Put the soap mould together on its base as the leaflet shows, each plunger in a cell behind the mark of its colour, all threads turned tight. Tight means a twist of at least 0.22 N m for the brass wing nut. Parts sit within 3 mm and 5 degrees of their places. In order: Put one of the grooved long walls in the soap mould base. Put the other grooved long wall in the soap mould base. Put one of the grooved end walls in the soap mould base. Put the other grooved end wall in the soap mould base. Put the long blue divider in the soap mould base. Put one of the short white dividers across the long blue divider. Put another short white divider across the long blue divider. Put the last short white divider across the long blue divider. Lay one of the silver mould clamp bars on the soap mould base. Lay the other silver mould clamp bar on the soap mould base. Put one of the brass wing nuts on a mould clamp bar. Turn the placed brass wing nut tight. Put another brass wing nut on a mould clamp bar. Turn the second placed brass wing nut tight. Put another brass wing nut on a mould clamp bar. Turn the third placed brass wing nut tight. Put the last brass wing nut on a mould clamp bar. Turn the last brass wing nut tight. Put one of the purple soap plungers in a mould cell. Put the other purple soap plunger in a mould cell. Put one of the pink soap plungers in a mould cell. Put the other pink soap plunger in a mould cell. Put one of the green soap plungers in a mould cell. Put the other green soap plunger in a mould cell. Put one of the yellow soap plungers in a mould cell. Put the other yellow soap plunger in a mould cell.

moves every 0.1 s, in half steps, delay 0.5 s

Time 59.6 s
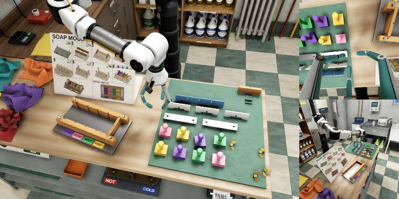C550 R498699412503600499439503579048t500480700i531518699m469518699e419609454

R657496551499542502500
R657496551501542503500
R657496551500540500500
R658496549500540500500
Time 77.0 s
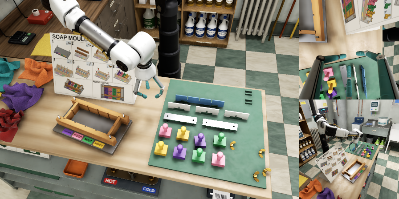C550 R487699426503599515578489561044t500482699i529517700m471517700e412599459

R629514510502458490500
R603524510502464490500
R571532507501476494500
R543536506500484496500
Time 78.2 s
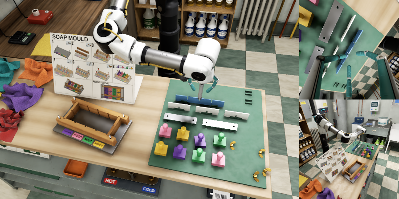C550 R540706429505597522525477594044t500482699i529517700m471517700e453633442

hold
R498498504
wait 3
R500502504
R500510504
R500520504499500497500
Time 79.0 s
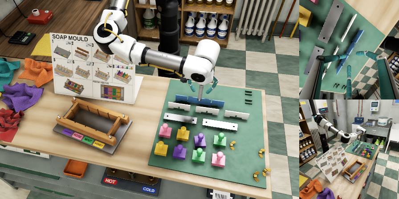C550 R540708429505597522525477594044t500482699i529517700m471517700e453634442

R500530504
R500536504
R500536504
R500528504
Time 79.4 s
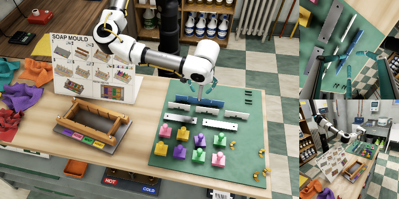C550 R540708429505597522525477594044t500482699i529517700m471517700e452634442

R500520504
R501510503
hold
hold
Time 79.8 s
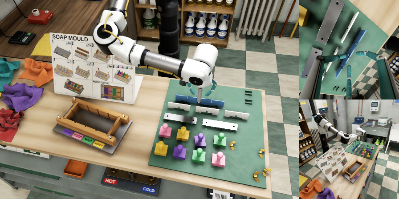C550 R540713429506597522525477594044t500482699i529517700m471517700e452635443

hold
hold
Rt500511498i492496500m508496500
hold
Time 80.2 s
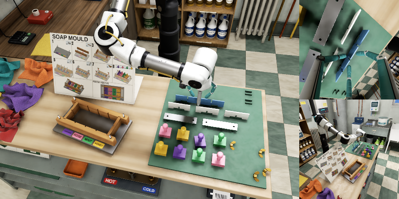C550 R540716429506597522525477594044t500482699i529517700m471517700e452636444

Rt500511498
Rt500510498i498499500m502499500
Rt500510498
Rt500510497
Rt500512496i500498500m500498500
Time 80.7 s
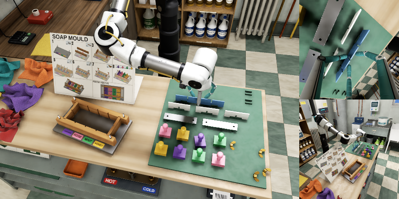C550 R540717429506597522525477594032t500489698i525514700m475514700e452637444

Rt500513494i499496499m500496499
Rt500514493i499493498m500493498
Ri498490498m500490498
Ri498487497m501488498
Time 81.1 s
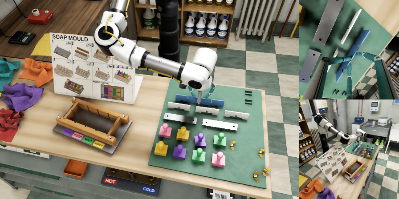C550 R540717429506597522525477594021t500500697i521514700m479514700e452637444

Ri497486498m502487499
hold
hold
R499490502
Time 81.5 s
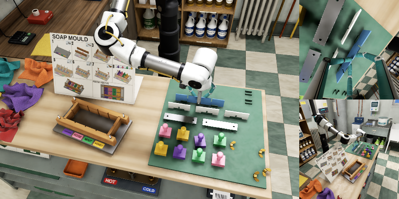C550 R540717429506597522525477594025t500504695i522515699m479515699e452637444

R499482502
R499464502
R501448503
R501430503
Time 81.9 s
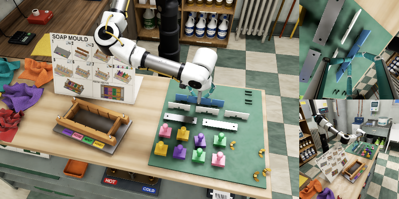C550 R540717429506597522525477594023t500503695i522513699m479513700e452637444

R498418504
R487416501
R470420498502502501500
R444434493502504501500
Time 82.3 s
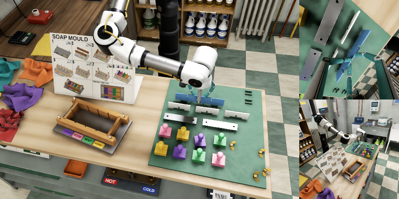C550 R540714429506597522525477594023t500503695i522513700m479513700e452636443

R414450487502504501500
R382468481503506499500
R355482476503506499500
R340492472505508498500
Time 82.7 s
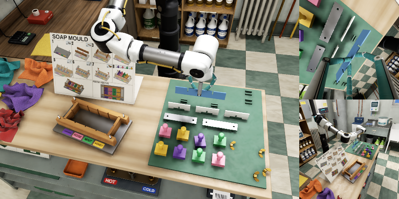C550 R539702429506597521525478594023t500503695i522513700m479513700e451632442

R334494471505508498500
R334496471504508500500
R334496471504506500500
R332496470504506500500
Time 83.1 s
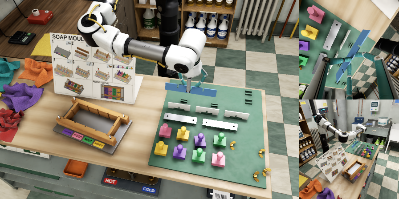C550 R525695426507597522527477593023t500503695i522513700m479513700e440625444

R332496470503508499500
R330496470503508499500
R330496470503508499500
R330496470503508499500
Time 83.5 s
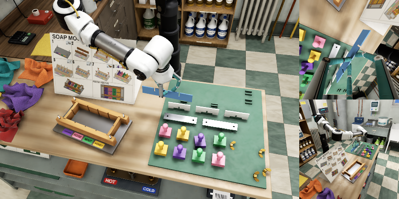C550 R499694422509597525531474591023t500503695i522513700m479513700e421612452

R330496470503508499500
R330496470503508499500e487468520
R332498470503508499500e489488515
R344504473502506501500
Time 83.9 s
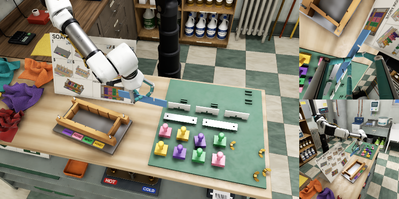C550 R472694417511596527534471589023t500503695i522513700m479513700e410595461

R359512478502506501500
R389522484
R420530489502504501500
R450532494
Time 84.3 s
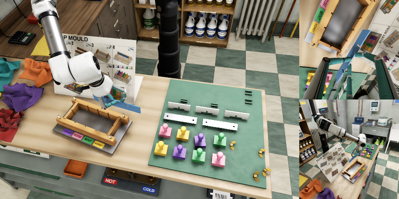C550 R446694412513595528538469587023t500503695i522513700m479513700e407584466

R475530498
R490524502
R498516504
R501508503
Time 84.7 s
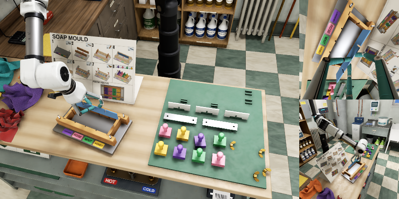C550 R424697408515595529541468585023t500503695i522513700m479513700e406584467

R501504503
hold
hold
hold
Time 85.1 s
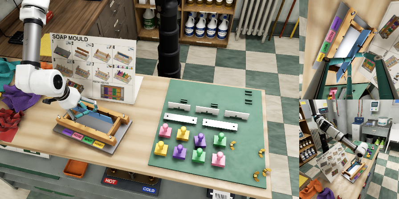C550 R419702407515594530541467585023t500503695i522513700m479513700e407588465

hold
R503500503501500498500
R504504502503500499500
R504508502
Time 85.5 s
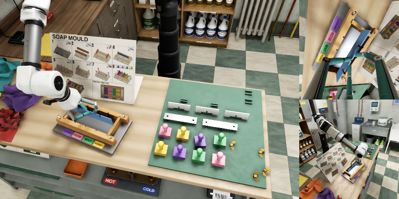C550 R419703407514595529541467585023t500503695i522513700m479513700e407589465

R502510501503500499500
R501510503
R500512504
R500512504
R501512503
R501512503
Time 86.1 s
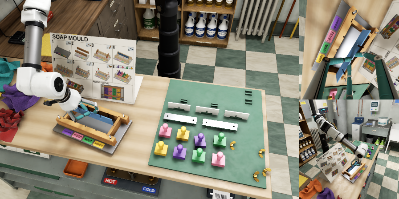C550 R420704407515594530541466585023t500503695i522513700m479513700e407590464

R501512503
R500512504
R500512504
R500512504
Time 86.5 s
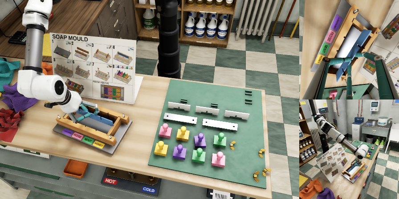C550 R420706407515594531541465584023t500503695i521513700m479513700e408592464

R500512504
R501512503
R501512503
R501512503
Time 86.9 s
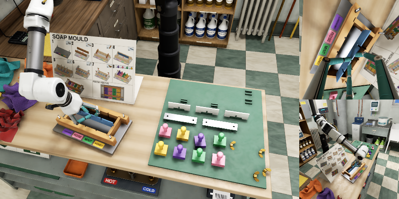C550 R420709407515594531541465584023t500503695i522513700m479513700e408594463

R500512504
R500512504
R502512505
R503512503
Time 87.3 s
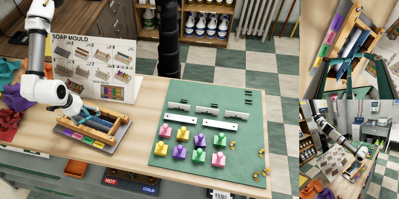C550 R420711407515594531541465584023t500503695i521513700m479513700e409595463

R501510503
hold
R502496505
hold
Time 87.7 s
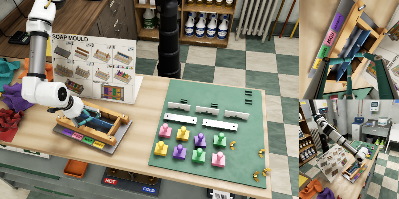C550 R420713407515594531541465584023t500503695i521513700m479513700e409597462

hold
hold
hold
hold
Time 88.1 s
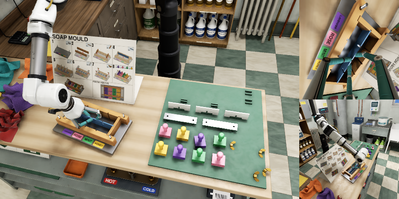C550 R420715407516594531541465584023t500503695i521513700m479514700e409598462

R499496502t500489503i509505500m491505500
Rt500487504
Rt500486505i509505500m491505500
Rt500488503i505503500m495503500
Rt500495501i501501500m499501500
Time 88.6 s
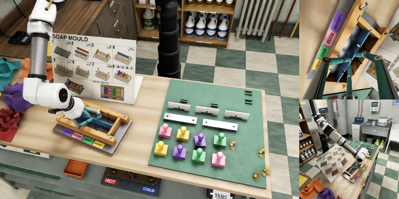C550 R420715407515594531541465584023t500503695i522513700m479513700e409598462

Rt500500499m500499500
Rt500502499i499499500m501499500
hold
hold
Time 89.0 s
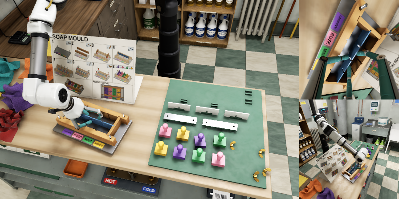C550 R420715407515594531541465584040t500490699i530518700m470518700e409598462

R502490505
R502480505
R500464504
R503448503
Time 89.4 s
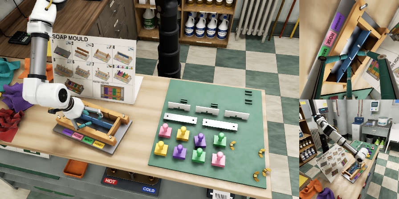C550 R420715407515594531541465584044t500487699i531518700m469518700e409598462

R511434505
R527426508498498499500
R554432512497496501500
R582446518497496501500
R615464522497494501500
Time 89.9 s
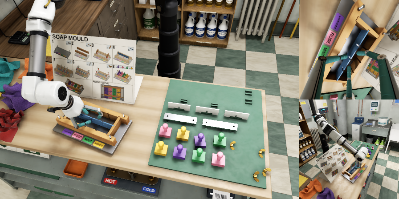C550 R420712407515594531541465584044t500487699i531518700m469518700e409596462

R639480526496492500500
R656488527496492500500
R666492531495492502500
R668494530495492502500
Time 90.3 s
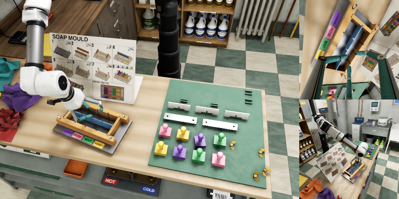C550 R424701407515594530540467585044t500487699i531518700m469518700e407589465

R670496530493490501500
R670496530493490501500
R669496532493492501500
R670496530495492502500
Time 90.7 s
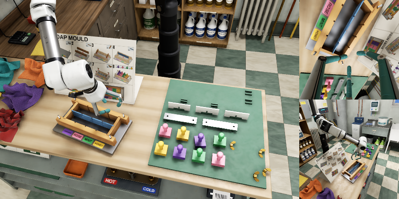C550 R446699411513595529537469587043t500487699i531518700m469518700e407587465

R668496530495492502500
R666498529495492502500e579596449
R660500528495492502500
R639510526496492500500
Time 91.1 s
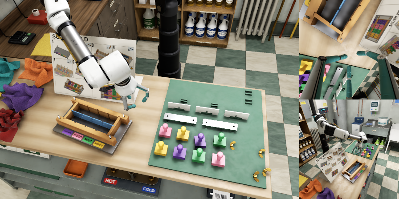C550 R473698415510596526533472590043t500487699i531518700m469518700e410595461

R617520522496494500500
R580532517496496500500
R552536512
R525534509
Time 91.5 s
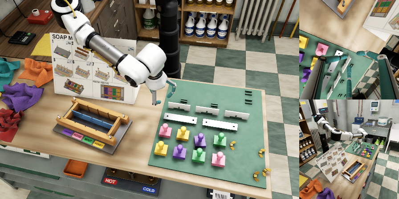C550 R499699419508597524529475592043t500487699i531518700m469518700e420611453

R511526505
R503516503
hold
hold
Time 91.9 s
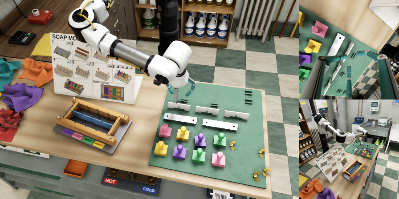C550 R517702421506597522526477594043t500487699i531518700m469518700e433622447

hold
hold
R501502503500498500500
R501510503
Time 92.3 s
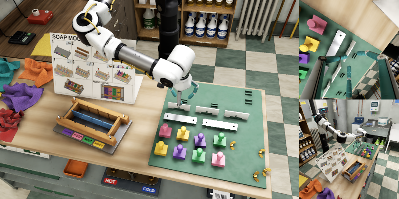C550 R519707422506597522526478594043t500487699i531518700m469518700e435625446

R501522503
R502532501500498500500
R502538501
R502538501
R501530503
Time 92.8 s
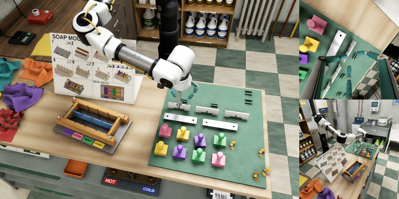C550 R519707422506597521526478594043t500487699i531518700m469518700e435625447

R500522504
hold
hold
hold
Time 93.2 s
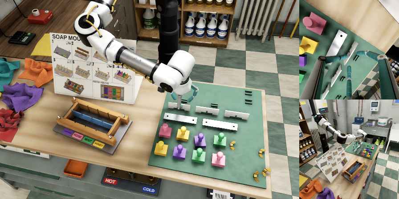C550 R519713421506597522525477594043t500487699i531518700m469518700e436627447

hold
Rt500510498i491495500m509495500
Rt500512497
Rt500512497i493496500m507496500
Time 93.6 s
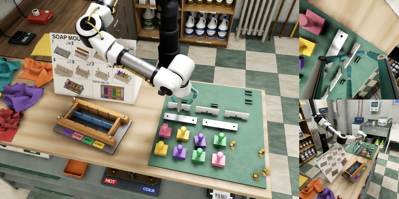C550 R519716422506597522525477594043t500487699i531518700m469518700e437629447

Rt500510497
Rt500511496i498498500m502498499
Rt500512495i497496500m503496499
Rt500513494i495494499m504494498
Rt500513494i494491498m504491498
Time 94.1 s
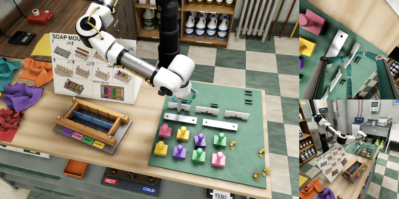C550 R519717422506597522525477594027t500496697i524514700m476514700e437629447

Rt500513493i494488497m505488497
Ri494486497m505485497
Ri494485497m506485497
hold
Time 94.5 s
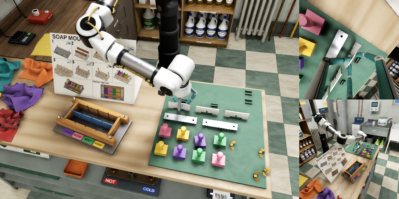C550 R519717422506597522525477594025t500503696i523515700m478515700e437629447

hold
R501490503
R501482503
R499464502
